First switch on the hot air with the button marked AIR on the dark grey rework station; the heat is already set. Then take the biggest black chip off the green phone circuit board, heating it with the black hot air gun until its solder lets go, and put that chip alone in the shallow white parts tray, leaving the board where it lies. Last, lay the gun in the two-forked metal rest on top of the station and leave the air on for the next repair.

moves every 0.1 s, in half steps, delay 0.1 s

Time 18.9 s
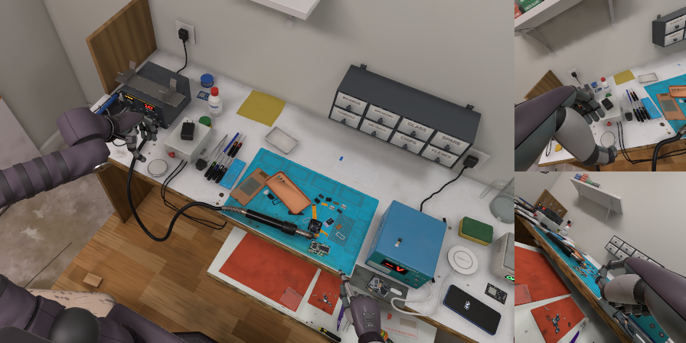C556 R579778329497582557495443582000t535589606i529618640m506532567r491529561l479530556e566714192 L436719413524597500477506403055t515493640i521423640m504423640r487422636l472420621e358661315

hold
hold
hold
L501500502
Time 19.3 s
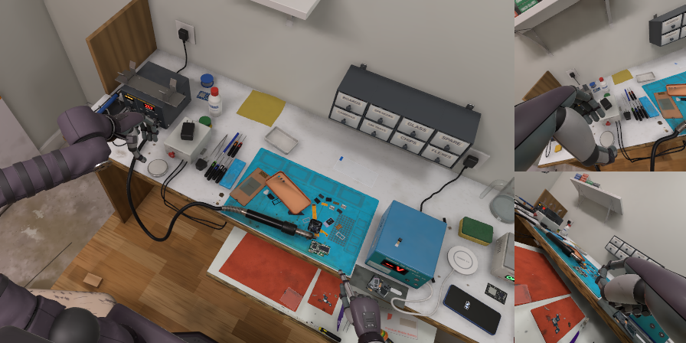C556 R579778329497582557495443582000t535589606i529618640m506532567r491529561l479530556e566714192 L436719413523597499476505403055t515493640i521423640m504423640r487422636l472420621e358661315

L501494502504498502500
L505484504506496506500
L507474505510494508500
L516464507512494509500e530474485
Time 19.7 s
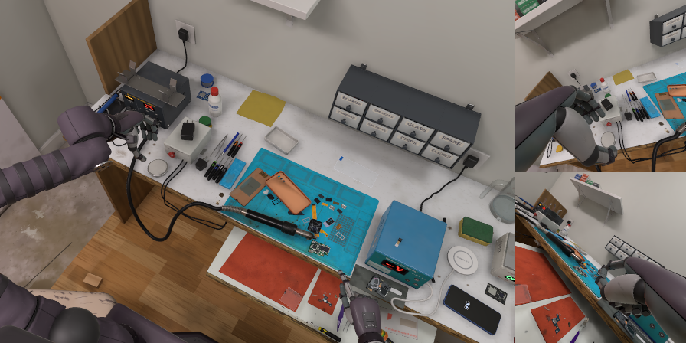C556 R579778329497582557495443582000t535589606i529618640m506532567r491529561l479530556e566714192 L436717413522598501476506403055t515493640i521423640m504423640r487422636l472420621e358660314

L523458507516492512500e542466480
L535456508518492515500e557456478
L546458508519492517500e568452481
L561466506520494518500e580452486
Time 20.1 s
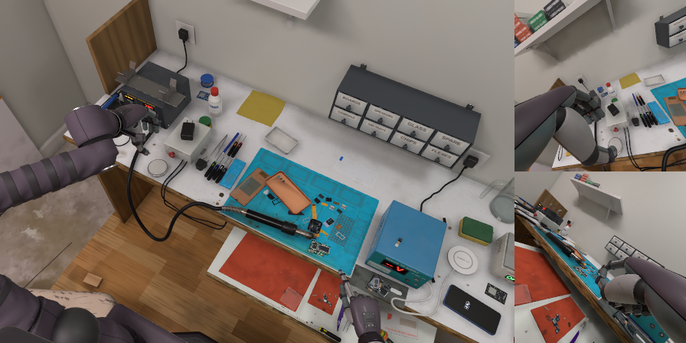C556 R579778329497582557495443582000t535589606i529618640m506532567r491529561l479530556e566714192 L439710414516598510480513403055t515493640i521423640m504423640r487422636l472420621e365655311

L577480506518496519500e588454495
L594500506517500520500e596458506
L607522505513502518500e602464519
L618546500509506516500
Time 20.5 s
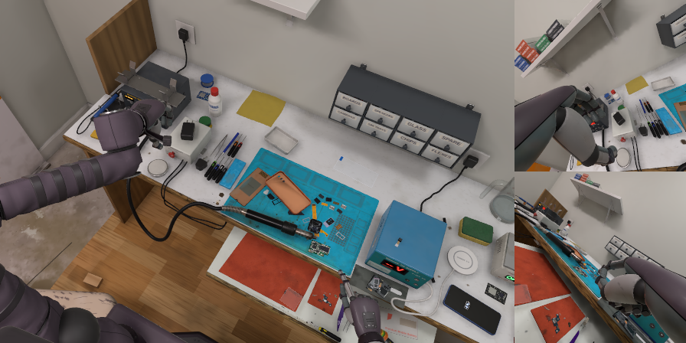C556 R579778329497582557495443582000t535589606i529618640m506532567r491529561l479530556e566714192 L450705416504598521481522404055t515493640i521423640m504423640r487422636l472420621e379647310

L625570496505508513500
L629592492501510509500e599494558
L628610485494512506500e591506569
L624626478488512500500e579518584
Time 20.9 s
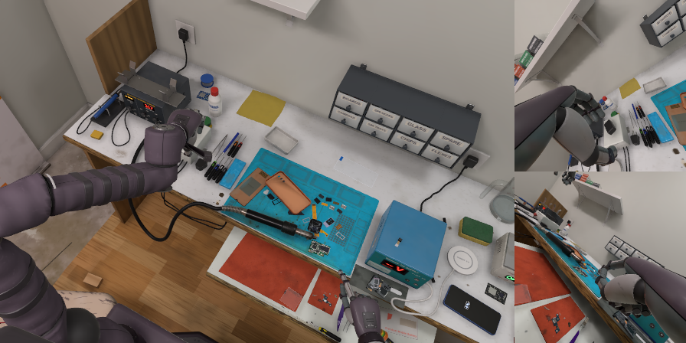C556 R579778329497582557495443582000t535589606i529618640m506532567r491529561l479530556e566714192 L470715415496597525475523406055t515493640i521423640m504423640r487422636l472420621e397643316

L623640470484514496500e571528590
L611634460482512492500e557536589
L600626453480512489500e545540585
L589614450478510485500e533544580
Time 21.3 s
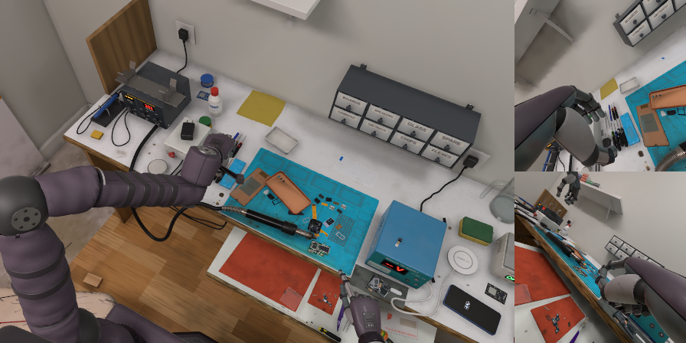C556 R579778329497582557495443582000t535589606i529618640m506532567r491529561l479530556e566714192 L490736410498598518468516406055t515493640i521423640m504423640r487422636l472420621e410647330

L577600450477508484500e521546576
L568584453478506483500e513546569
L558568457478504483500e507544559
L548552463482504485500e502538547
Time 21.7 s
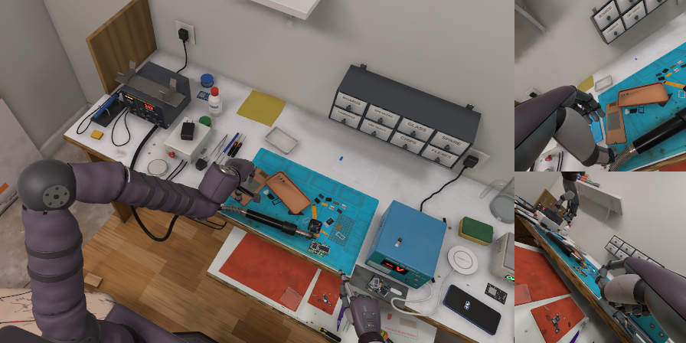C556 R579778329497582557495443582000t535589606i529618640m506532567r491529561l479530556e566714192 L505754401507600505465507407055t515493640i521423640m504423640r487422636l472420621e415655344

L536538470485502486500e499530538
L525526479489502490500e497522527
L514516487
hold
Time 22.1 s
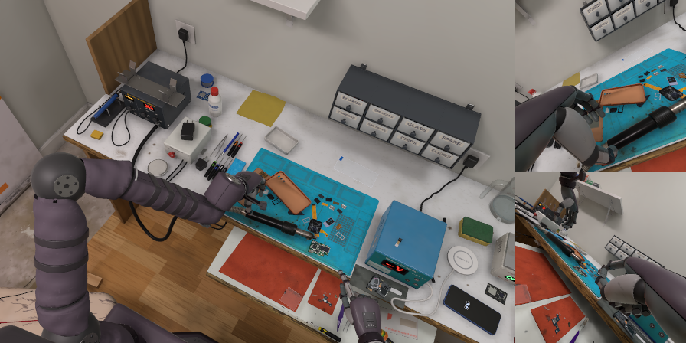C556 R579778329497582557495443582000t535589606i529618640m506532567r491529561l479530556e566714192 L512761395515599495464501407055t515493640i521423640m504423640r487422636l472420621e415660351

L502504499499500498500
L500504500
hold
hold
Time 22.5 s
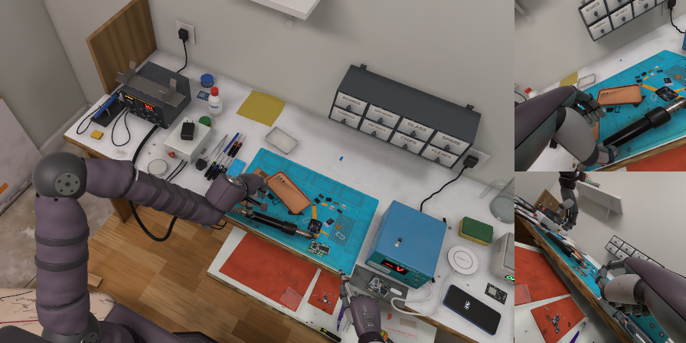C556 R579778329497582557495443582000t535589606i529618640m506532567r491529561l479530556e566714192 L513761394516599494463500407055t515493640i521423640m504423640r487422636l472420621e415661352

L498518501t500498499i500502500m500502500r500503500l500502500
L498534501t500494499m500501500
L498560501t500499500i500501500m500499500l500502500
L500574500t500494500i500503500m500501500r500504500l500504500
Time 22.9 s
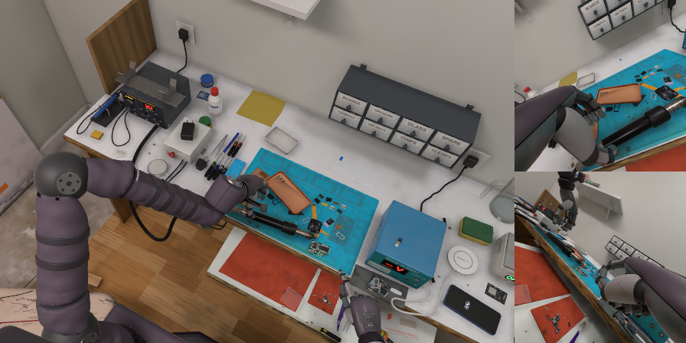C556 R579778329497582557495443582000t535589606i529618640m506532567r491529561l479530556e566714192 L513764394516599494463500407051t515491639i521425640m504425640r487424636l472421621e415662353

L500578500t500499500i500503500m500504500
L500568500t500496500m500502500r500504500l500505500
L499548503t500488498i500507498m500504499r500504500l500504500
L499530503t500499500i500505500m500504500r500505500l500505500
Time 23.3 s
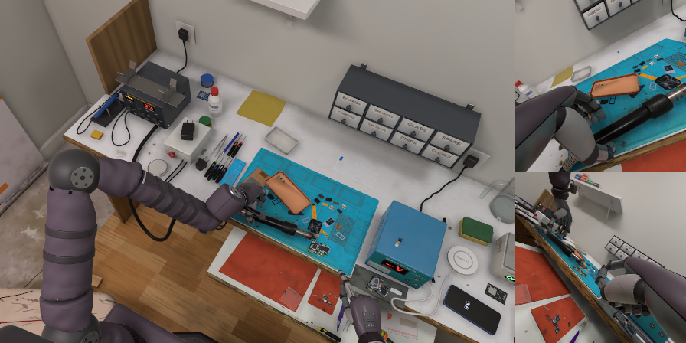C556 R579778329497582557495443582000t535589606i529618640m506532567r491529561l479530556e566714192 L513775394516599494463500407045t515487639i521428640m504427640r487428636l472425621e417669359

Lt500498500r500505500l500505500
L498508501t500499501i500502501m500504501r500505500l500505500
Lt500497500i500504500m500504500r500505500l500505500
Lt500497500i500505500m500505500r500505500l500505500
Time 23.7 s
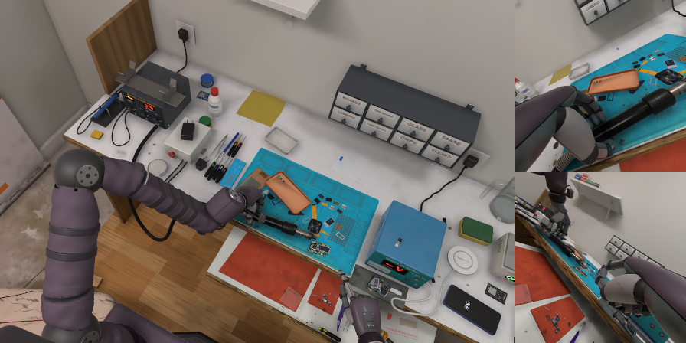C556 R579778329497582557495443582000t535589606i529618640m506532567r491529561l479530556e566714192 L513779394516599494463500407035t515482639i521433640m504431640r487434636l472432621e418671361

Lt500496500i500504500m500505500r500505500l500505500
L500502500i500504500m500504500r500502500l500505500
Lt500501500i500505500m500505500r500500499l500505500
Li500499500m500505500l500505500
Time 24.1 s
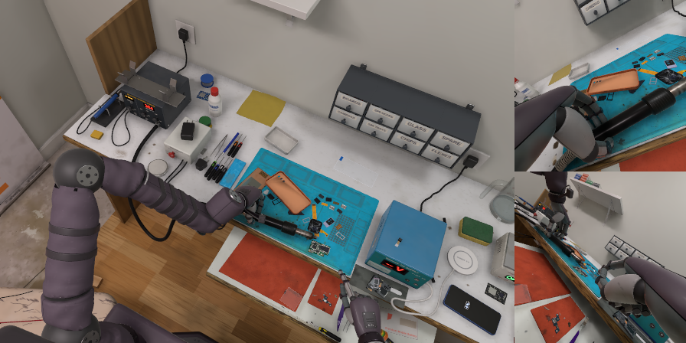C556 R579778329497582557495443582000t535589606i529618640m506532567r491529561l479530556e566714192 L513779394516599494463500407027t515480640i521438641m504437640r487438637l472438621e418671361

Lt500497500i500501500m499500500r500501500l500501500
Lt501484497i500506498m500501499r500501500
Lt502474494i499513496m500504498r500502499
Lt502470491i499515494m501507497r501504499
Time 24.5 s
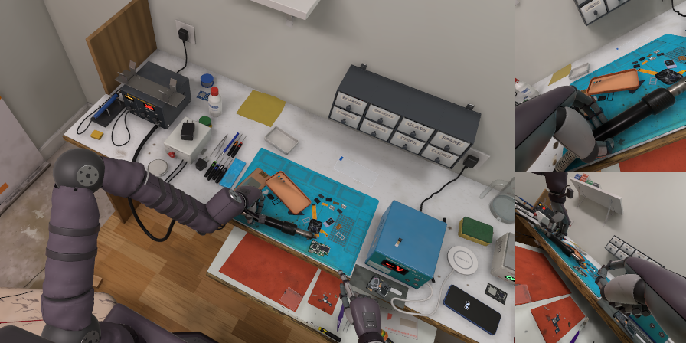C556 R579778329497582557495443582000t535589606i529618640m506532567r491529561l479530556e566714192 L513779394516599494463500407026t515480640i521439641m504438641r487439636l472441621e418671361

Lt502472492
Lt502472492i499517494m500509497l500502500
hold
hold
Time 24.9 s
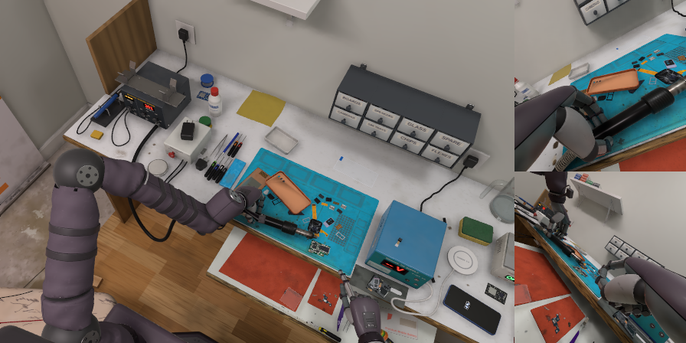C556 R579778329497582557495443582000t535589606i529618640m506532567r491529561l479530556e566714192 L513779394516599494463500407024t516478639i521439641m504439640r488439636l472441621e418671361

Lt502471491
hold
L500500500
L500496500501500502500
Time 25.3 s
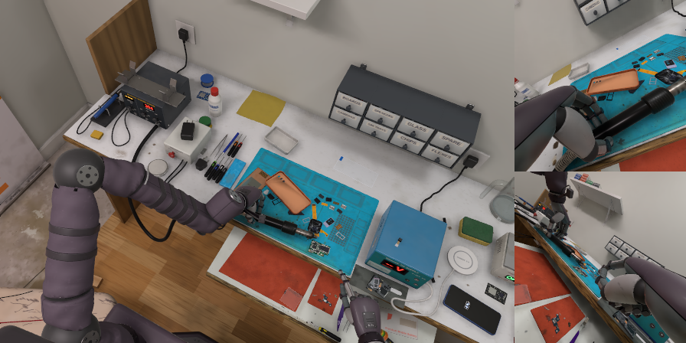C556 R579778329497582557495443582000t535589606i529618640m506532567r491529561l479530556e566714192 L513779394516599494463500407024t515478639i522439641m504439641r488439636l472443621e418671361

L500488500500500504500
L501478502502500508500
L503468501503500510500
L506458499505500513500
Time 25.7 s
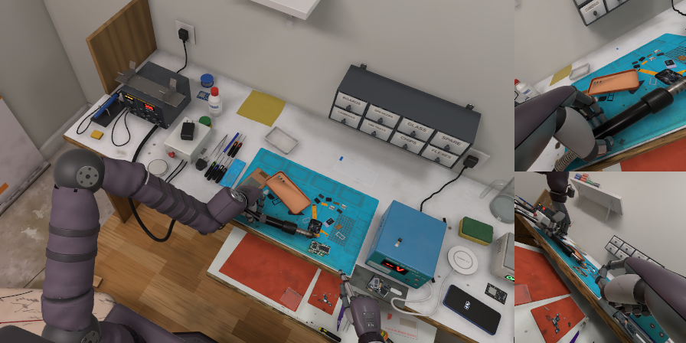C556 R579778329497582557495443582000t535589606i529618640m506532567r491529561l479530556e566714192 L513777394514599494463500407024t516478639i522439641m504439641r488439636l472443621e419670360

L510452497508500518500
L514446496509500523500
L518444494511500526500
L521444492510500529500
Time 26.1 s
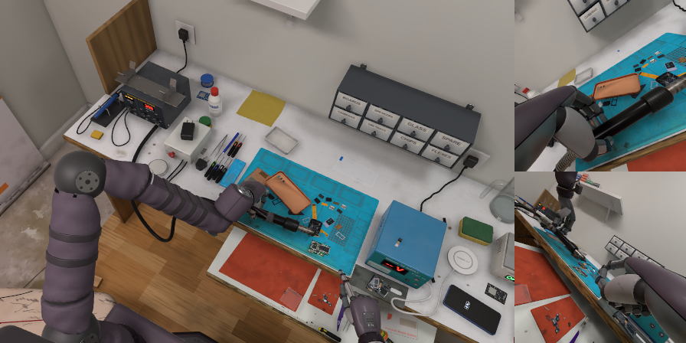C556 R579778329497582557495443582000t535589606i529618640m506532567r491529561l479530556e566714192 L514769394505600499463500407024t516478639i522439641m504439641r488439636l472443621e422665355

L523444489511500531500
L527446487511500531500
L528450484511500531500
L529456483511500531500
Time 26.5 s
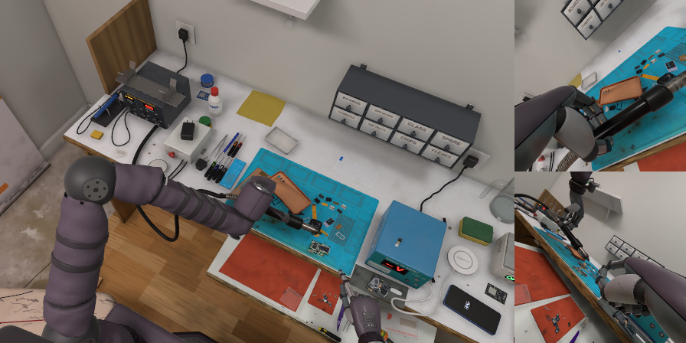C556 R579778329497582557495443582000t535589606i529618640m506532567r491529561l479530556e566714192 L517760393488599505464500407024t516478639i522439641m504439641r488439636l472443621e430662351

L533460481511500531500
L535466477511500531500
L537468476513500530500
L537470476513500530500
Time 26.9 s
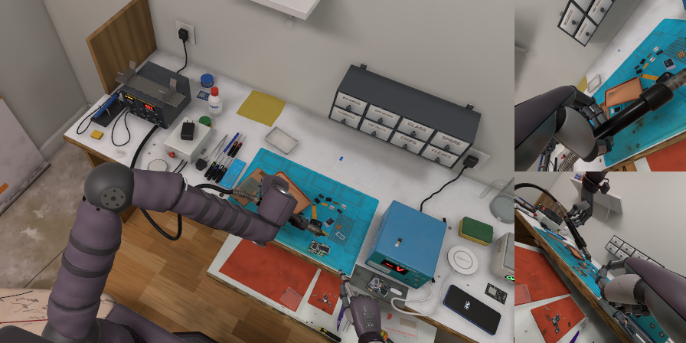C556 R579778329497582557495443582000t535589606i529618640m506532567r491529561l479530556e566714192 L522752390471595511464500407024t516478639i522439641m504439641r488439636l472443621e440663348

L535472477512500528500
L532476479510500524500
L525482483507500519500
L516488488505500516500
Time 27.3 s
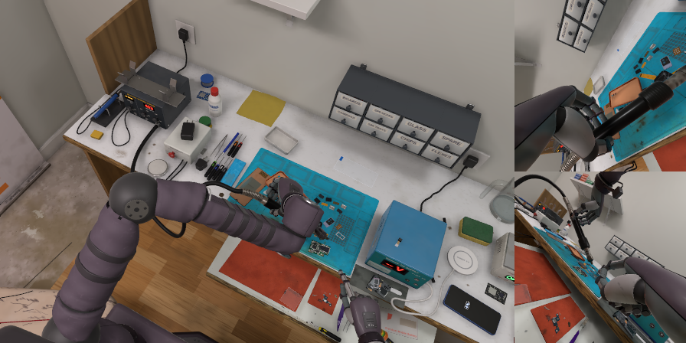C556 R579778329497582557495443582000t535589606i529618640m506532567r491529561l479530556e566714192 L527747386457589517464500407024t516478639i522439641m504439641r488439636l472443621e451666344

L510492494
Lt500472492m501509496r500504498
L500500500502500503500
hold
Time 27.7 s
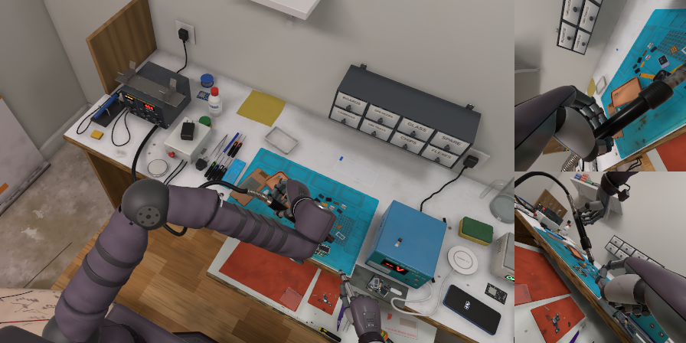C556 R579778329497582557495443582000t535589606i529618640m506532567r491529561l479530556e566714192 L529745384451585519464500407024t516478640i522439641m504439641r488439636l472443621e456668342

hold
hold
L498504501
L494510501499502503500
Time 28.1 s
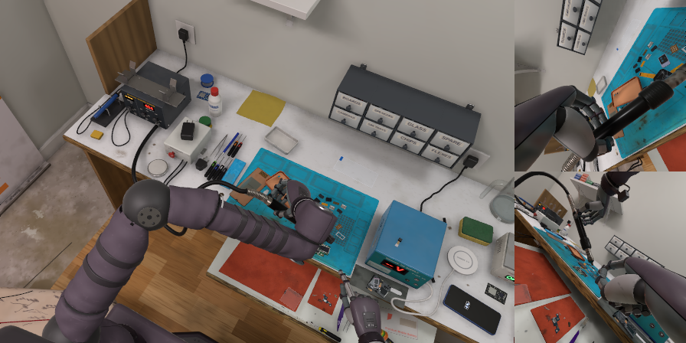C556 R579778329497582557495443582000t535589606i529618640m506532567r491529561l479530556e566714192 L529745384450585520464500407024t516478640i522439641m504439641r488440636l472443621e456668342

L489518502500502504500
L484526500501504506500
L487526501502502508500
L490526499502502508500
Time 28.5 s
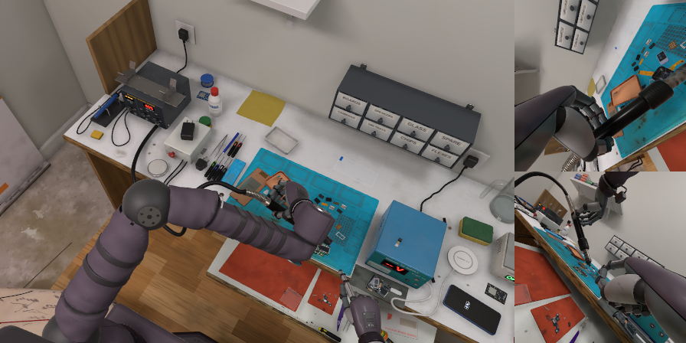C556 R579778329497582557495443582000t535589606i529618640m506532567r491529561l479530556e566714192 L528747385449584520463500407024t516478640i522439641m504439641r488440636l472443621e456668342

L501520497
L509514495502502503500
L511508496502500503500
L510506497
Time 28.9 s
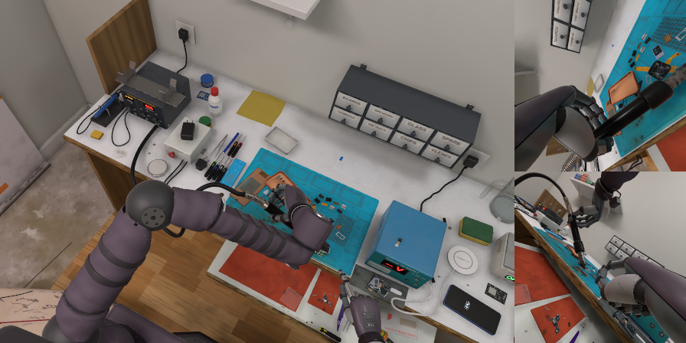C556 R579778329497582557495443582000t535589606i529618640m506532567r491529561l479530556e566714192 L527751384447582522462500408024t516478640i522439641m504439641r488440636l472443621e458669342

L506504499
hold
hold
hold
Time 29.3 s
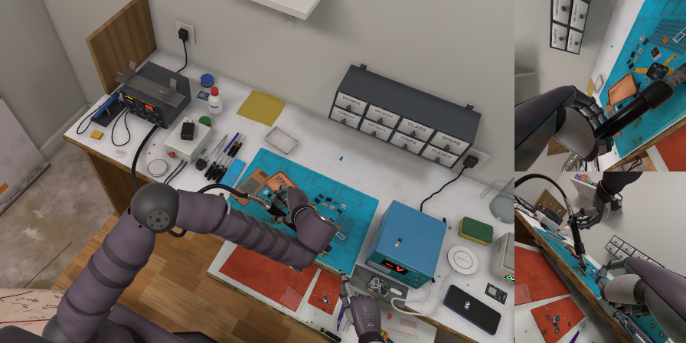C556 R579778329497582557495443582000t535589606i529618640m506532567r491529561l479530556e566714192 L528751384446581522462500408024t516478640i522439641m504439641r488440636l472443621e460671342

hold
hold
hold
hold
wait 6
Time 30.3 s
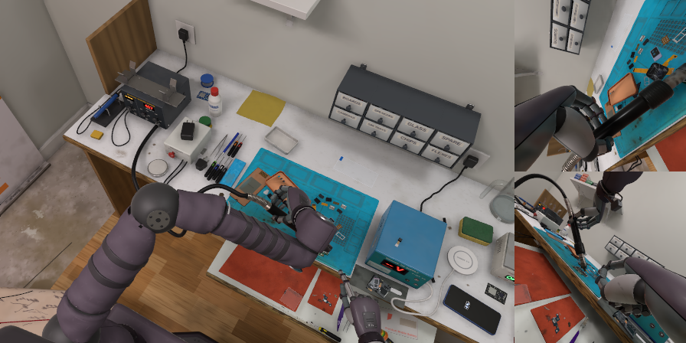C556 R579778329497582557495443582000t535589606i529618640m506532567r491529561l479530556e566714192 L529751384446581522462500408024t516478640i522439641m504439641r488440636l472443621e460671342

Lt499472491m501509495r500503499
hold
hold
hold
hold
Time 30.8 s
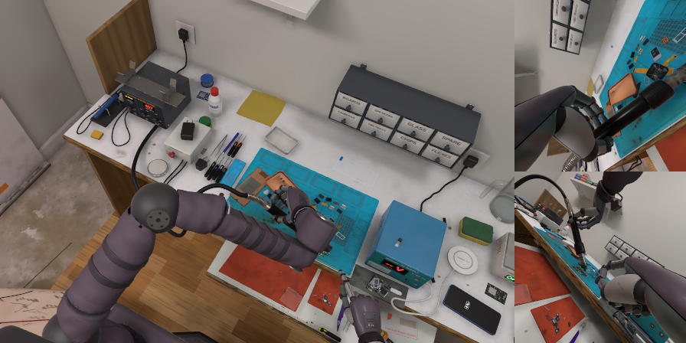C556 R579778329497582557495443582000t535589606i529618640m506532567r491529561l479530556e566714192 L529751384446581522462500408024t516478640i522439641m505439640r487440636l472443621e460671342

hold
hold
hold
hold
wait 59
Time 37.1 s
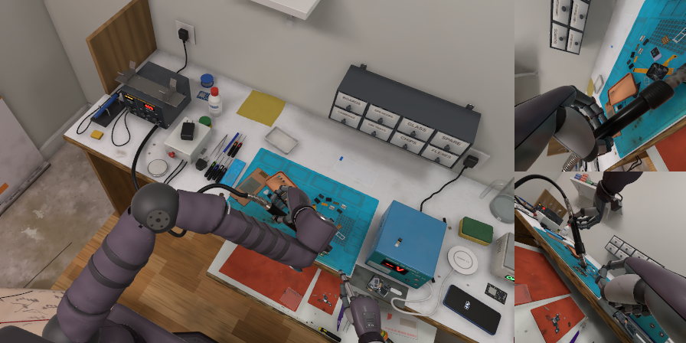C556 R579778329497582557495443582000t535589606i529618640m506532567r491529561l479530556e566714192 L529751384446581522462500408024t516478640i522439641m505439640r487440636l472443621e460671342

hold
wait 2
Lt501472491m499509495r501504499
L501502502501500502500
Le503508505
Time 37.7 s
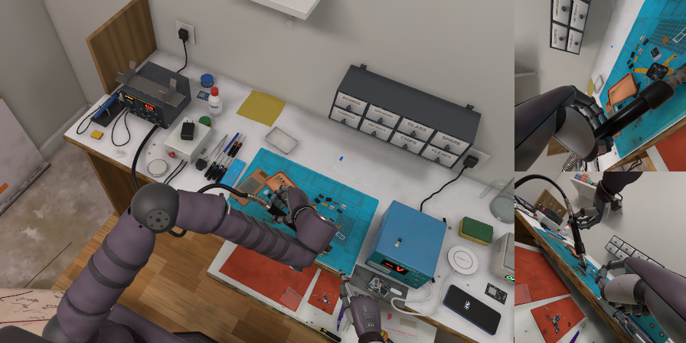C556 R579778329497582557495443582000t535589606i529618640m506532567r491529561l479530556e566714192 L529751384446581522462500408024t516478640i522439641m505439640r488440636l472443621e460671342

L501504502502498503500
hold
hold
hold
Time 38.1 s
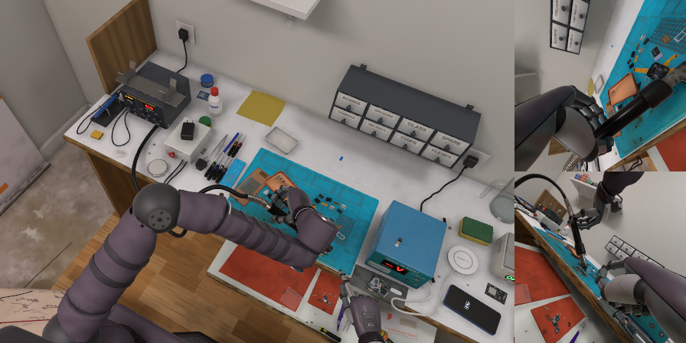C556 R579778329497582557495443582000t535589606i529618640m506532567r491529561l479530556e566714192 L529751384445580523462500407023t516478640i522439641m504440640r488440636l472443621e460672343

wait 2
L497502499
hold
Lt499472491i498517494m501509496
hold
